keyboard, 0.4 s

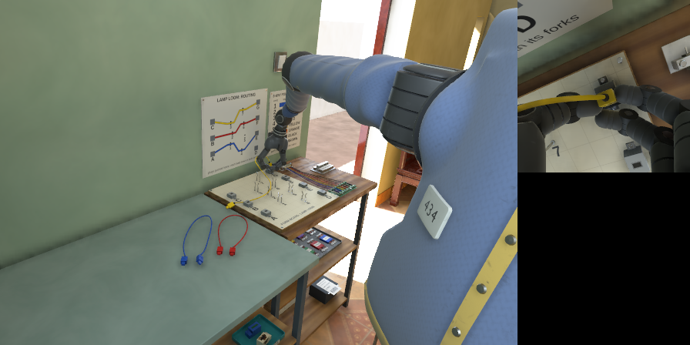R 80 644 1547, -18 98 11, 93 13 34, 0, tips 0 -12 159, 15 19 160, -15 1 157. Base. Camera 684, 2 40 92, 100 -5 0

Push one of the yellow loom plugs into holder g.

> a4 r3 w2 i4 e1 j6 x1 thumb 0 2 -1 index 0 -1 0 middle 0 -2 0
